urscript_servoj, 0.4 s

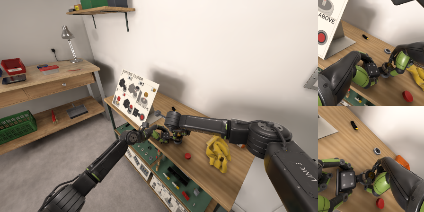R joints 81 21 -97 81 -132 88 -72, 584 -127 41, 0 2 -100, 74 -67 -1, 11, tips 21 29 106, 18 66 108, 6 44 69, -10 40 61, -22 40 55. L joints 41 13 -43 70 66 -37 33, 593 -55 32, -8 -82 -56, -99 11 -1, 45, tips 16 -17 124, 25 -77 126, 7 -77 125, -10 -43 56, -22 -41 51. Torso joints 386. Base. Camera 110 -3 573, 83 -2 -56, -3 -100 0
servoj([1.4165, 0.3678, -1.6845, 1.4179, -2.3082, 1.5384, -1.2632]) # right
rq_move(226) # right
set_thumb([0.021, 0.029, 0.106]) # right
set_index([0.018, 0.066, 0.108]) # right
set_middle([0.006, 0.044, 0.069]) # right
set_ring([-0.010, 0.040, 0.061]) # right
set_little([-0.022, 0.040, 0.055]) # right
servoj([0.7155, 0.2277, -0.7548, 1.2271, 1.1453, -0.6463, 0.5761]) # left
rq_move(135) # left
set_thumb([0.016, -0.017, 0.124]) # left
set_index([0.025, -0.077, 0.126]) # left
set_middle([0.007, -0.077, 0.125]) # left
set_ring([-0.010, -0.043, 0.056]) # left
set_little([-0.022, -0.041, 0.051]) # left
set_torso([0.386])
set_base([0.000, 0.000, 0.0000])

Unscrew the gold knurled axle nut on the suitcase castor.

servoj([1.3768, 0.0737, -1.5920, 0.8871, -2.1521, 1.8708, -0.8148]) # right
rq_move(255) # right
set_thumb([0.019, 0.045, 0.099]) # right
set_index([0.020, 0.052, 0.100]) # right
set_middle([0.006, 0.044, 0.071]) # right
set_ring([-0.010, 0.041, 0.063]) # right
set_little([-0.021, 0.039, 0.057]) # right
servoj([0.7073, 0.2250, -0.7595, 1.2068, 1.1632, -0.6385, 0.5378]) # left
rq_move(175) # left
set_thumb([0.015, -0.069, 0.101]) # left
set_index([0.022, -0.048, 0.117]) # left
set_middle([0.005, -0.052, 0.116]) # left
set_little([-0.021, -0.041, 0.051]) # left
set_torso([0.387])
set_base([0.000, 0.000, 0.0001])
